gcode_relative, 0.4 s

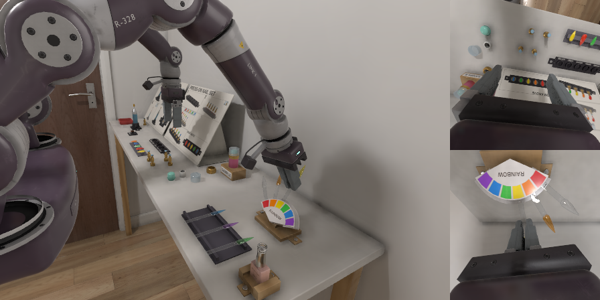R 620 -171 948, 46 -4 -89, -12 99 -11, 9. L 472 307 1016, 0 0 -100, 0 100 0, 94. Base. Camera 178 -574 1231, 48 81 -33, 86 -50 4

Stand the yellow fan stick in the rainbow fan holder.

T1 G91 G1 X-15.9 Y-3.7 Z-14.0 A-0.1 B0.8 C0.0 S7.6
T2 G91 G1 X0.4 Y-0.1 Z-0.2
